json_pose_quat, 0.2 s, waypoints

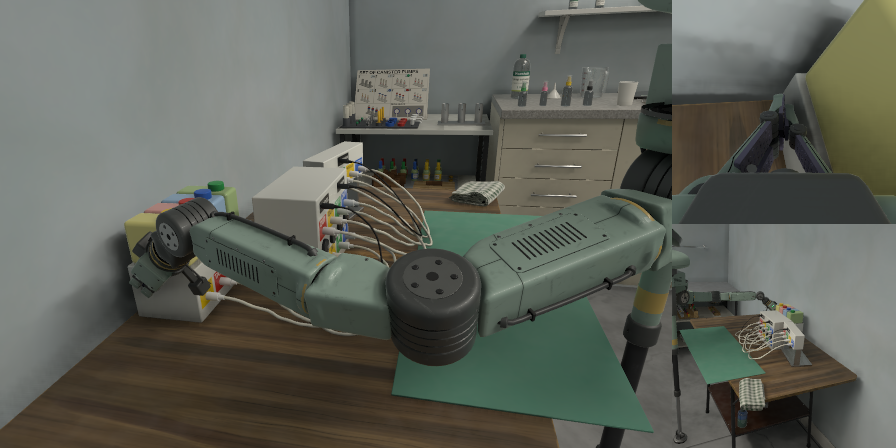R 989 -273 835, 52 -56 -64, -50 -81 30, 0. Base. Camera 710 483 1229, -9 -92 -37, -99 11 -4
{"arm": {"position": [0.989, -0.273, 0.835], "rotation": [0.245, 0.885, -0.188, 0.348], "gripper": 0.000}, "base": [0.000, 0.000, 0.000]}

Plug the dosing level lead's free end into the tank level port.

{"arm": {"position": [0.966, -0.307, 0.842], "rotation": [0.274, 0.878, -0.203, 0.336]}}
